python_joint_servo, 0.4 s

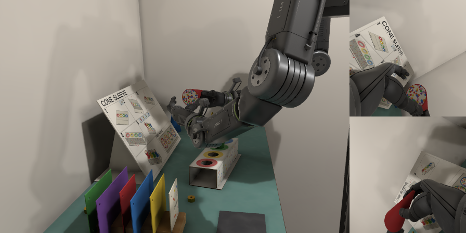R joints -8 14 -19 78 -29 45 139, 421 -57 235, 13 95 28, 99 -12 -4, 20, tips 13 23 104, 20 56 105, 5 56 105, -8 35 47, -18 35 43. L joints 3 31 -49 78 18 43 109, 419 63 234, 13 -95 28, -99 -13 3, 72, tips 12 3 105, 20 -81 106, 5 -82 105, -8 -34 56, -18 -33 50. Torso joints 945. Base. Camera 45 951 440, 41 -87 -26, -91 -41 -5
right.servo_j([-0.138, 0.246, -0.334, 1.358, -0.512, 0.785, 2.429])
right.gripper.move(0.020)
right.move_thumb(0.013, 0.023, 0.104)
right.move_index(0.020, 0.056, 0.105)
right.move_middle(0.005, 0.056, 0.105)
right.move_ring(-0.008, 0.035, 0.047)
right.move_little(-0.018, 0.035, 0.043)
left.servo_j([0.058, 0.537, -0.854, 1.358, 0.307, 0.759, 1.903])
left.gripper.move(0.072)
left.move_thumb(0.012, 0.003, 0.105)
left.move_index(0.020, -0.081, 0.106)
left.move_middle(0.005, -0.082, 0.105)
left.move_ring(-0.008, -0.034, 0.056)
left.move_little(-0.018, -0.033, 0.050)
torso.move(0.945)
base.move(0.000, 0.000, 0.000)

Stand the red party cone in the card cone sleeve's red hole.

right.gripper.move(0.006)
right.move_thumb(0.014, 0.034, 0.102)
right.move_index(0.019, 0.051, 0.104)
right.move_middle(0.005, 0.051, 0.103)
right.move_ring(-0.008, 0.035, 0.048)
left.servo_j([0.030, 0.471, -0.827, 1.370, 0.318, 0.712, 1.831])
left.gripper.move(0.067)
left.move_thumb(0.012, 0.002, 0.105)
left.move_index(0.020, -0.080, 0.106)
left.move_middle(0.005, -0.080, 0.106)
left.move_ring(-0.008, -0.034, 0.055)
